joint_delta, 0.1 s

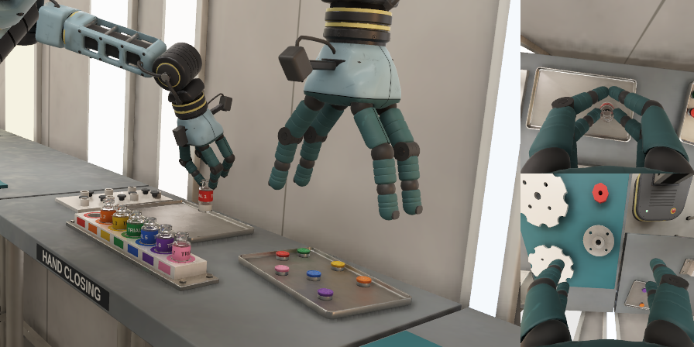R joints 50 115 -46 114 107 -90 -85, 315 -495 214, 0 0 -100, 0 100 0, 112, tips 19 -66 131, 19 66 131, -19 66 131, -19 -66 131. L joints 96 13 -108 74 -105 65 -20, 618 33 102, 44 1 -90, 3 -100 0, 0, tips 19 9 128, 19 -6 127, -19 -15 130, -19 15 130. Torso joints 713. Base. Camera -165 -859 332, 70 69 -18, 71 -70 7

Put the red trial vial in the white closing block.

R500500500499499500500500 L543591484694470569685500t500499500i500501500m500512496r500488496 B500500500
